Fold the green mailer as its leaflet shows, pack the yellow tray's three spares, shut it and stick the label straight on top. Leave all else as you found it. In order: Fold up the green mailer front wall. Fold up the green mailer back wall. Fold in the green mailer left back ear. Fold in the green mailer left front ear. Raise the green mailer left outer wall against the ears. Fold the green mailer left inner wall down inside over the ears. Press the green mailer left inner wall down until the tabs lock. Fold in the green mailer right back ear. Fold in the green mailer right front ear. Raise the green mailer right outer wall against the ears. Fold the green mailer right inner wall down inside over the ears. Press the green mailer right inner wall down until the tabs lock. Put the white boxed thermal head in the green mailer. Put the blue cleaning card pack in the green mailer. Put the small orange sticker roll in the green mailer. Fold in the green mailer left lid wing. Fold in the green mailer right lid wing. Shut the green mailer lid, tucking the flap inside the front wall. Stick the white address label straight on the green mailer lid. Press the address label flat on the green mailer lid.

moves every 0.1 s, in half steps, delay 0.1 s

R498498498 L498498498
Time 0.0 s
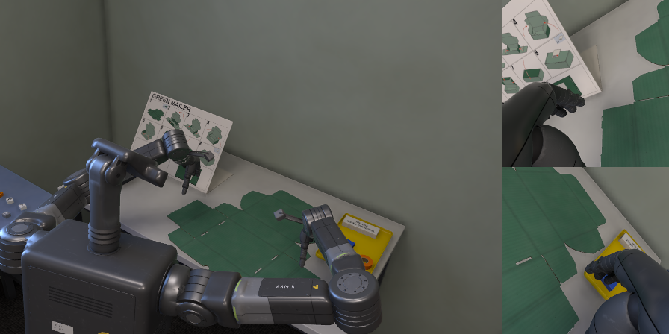C531 R563719504500600500524500597096t515488623i521606624m504606625r487607622l472604602e567660402 L469711568500600500476500403096t515512623i521394624m504394625r487393622l472396602e394697529

hold
Ri501500500r500489501l500498501
Ri502500500m501500500r500458494l502476507
Rm502500500r502436467l506446496
Rm502500500r503448447l507438468
Ri501500500r502475456l504461454
Rl502488462
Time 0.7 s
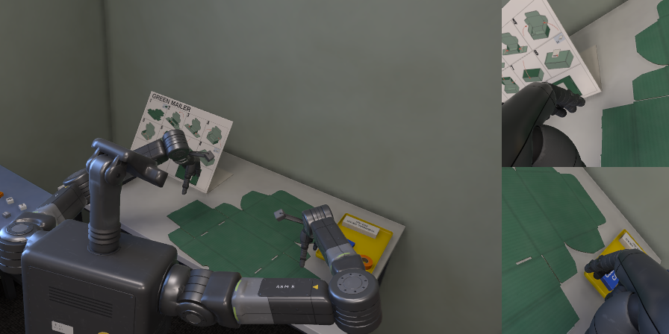C531 R563719503500600500524500597096t515488623i523606624m506606625r489543592l477551599e567660402 L469711568500600500476500403096t515512623i521394624m504394625r487393622l472396602e394697529

hold
Ri500498501r500501495l501500494 Lr500501500
Rt500506501i500491501m500494500 L471496492500508500500t500494501i500506501m500506500r500506500l500504502e466494505
Rt500511501i500486501m500488500l500500499 L434498481498520500500t500489501i500511501m500512500r500512500l500509504e418496506
Rt500512501i500488500m500488500 L400498474498530500500t500489501i500512501m500512500r500512500l500508504e388506501
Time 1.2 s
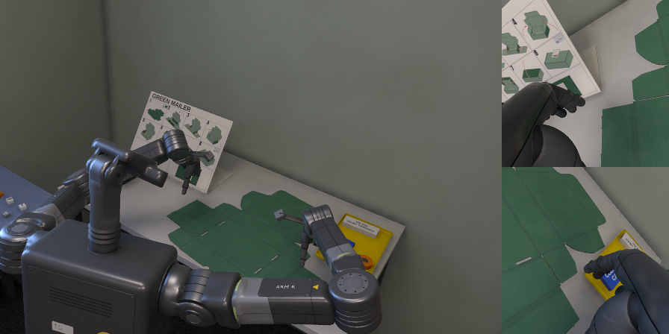C531 R563720503500600500524500597096t515489623i524602625m506605625r490540568l479539560e567661402 L469711568500600500474500403096t515511623i521396625m504395625r488395622l472396603e392697529

Rt500513500i500490499m500488500 L391498468496534502500t500488500i500512500m500512500r500512500e383518491
Rt500513500i500489500m500488500 L391498468496534502500t500488500i500511500m500512500r500512500l500505503
Rt500513500i500488500m500488500 L395500468496534502500t500488500i500511500m500512500r500512500l501510503
Rt500513500i500487500m500488500 L395498468496534502500t500487500i500511500m500512500r500512500l501510503
Rt500511500i500494500m500488500 L395498468496534502500t500489500i500512500m500512500r500512500l500510501
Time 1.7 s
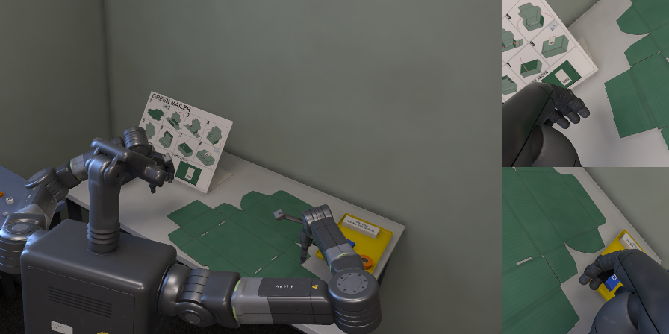C531 R563719503500600500524500597060t515509624i524582625m506585625r490540567l479539560e567661402 L443711561498600498449498414062t515492624i521415626m504415625r488415622l472409608e364701527

Rt500508500i500495500m500495500 L393498468496534502500t500499500i500502500m500501500r500505500l499507499
Rt500502500i500497500m500495500 L393498470496534502500t500493499i500504499m500502499r500505500l499508498
Rt500502500 L393498470496534502500t499500500i500503500m500503500l500495499
Rt500504499i500497499m500496499r500500499l500500499 L395498468496534502500t500497500l500498500
Rt500501500i500499500m500499500l501500500 L420498474496526502500t500499500i500501500m500500501l500503500
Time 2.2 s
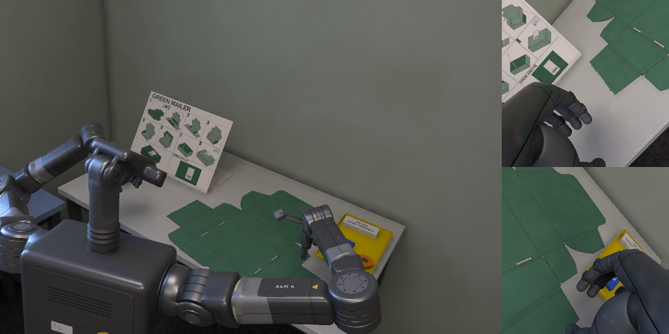C531 R563719503500600500524500597039t515519624i523573625m506574625r490540567l479539560e567661402 L418711553496600497426495432042t515481624i521425625m504424625r488426622l473422609e339703516

Rt500504500i500497500m500497500l500500499 L459498487t501486498i500506499m500502499
Rt501509499i500495500m500495499r500500497l500500498 Lt500498500i500501500m500501500l500500499
R500498500t500499500i500501500m501500500r501500500l500500501 Lt500496500i500503500m500503500l500501500
Rm500502500r500500501l500500501 L500498500t500505501i500497500m500501500
Li500498500
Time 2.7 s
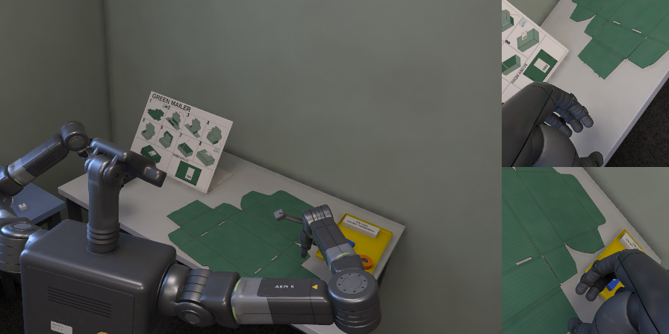C531 R563719503500600500524500597027t516527624i523569625m506569625r490540564l478539558e567661402 L407711550494600496419493442032t515476624i521429625m504427625r488427622l473422609e331703510

hold
R498496498 L496498498
R498496496 L496498498
hold
R498496498
